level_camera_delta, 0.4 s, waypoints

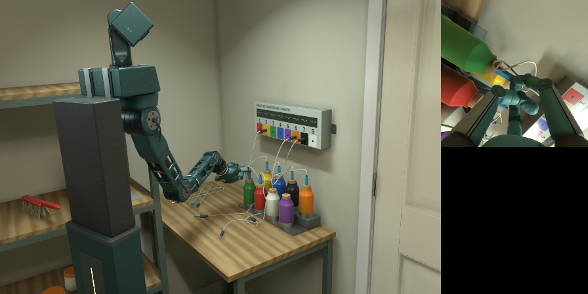R 103 568 1712, 75 19 63, 14 -98 13, 12, tips 0 29 107, 6 3 150, -6 3 150. Base. Camera 755, -1 25 97, 100 5 0

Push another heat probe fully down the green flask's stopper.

R502502502499500501516t500500500i511506499m489506499 B500500500
